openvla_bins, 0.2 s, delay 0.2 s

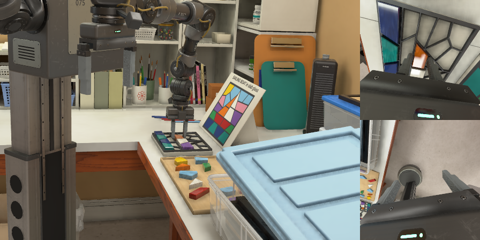R -144 -72 1055, -5 97 25, -59 18 -79, 110. L -5 64 2247, -5 97 25, 97 -1 24, 38. Base. Camera 673, 5 -97 -25

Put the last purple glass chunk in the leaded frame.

128 128 128 128 128 128 255 130 119 119 128 131 129 89 128 128 128
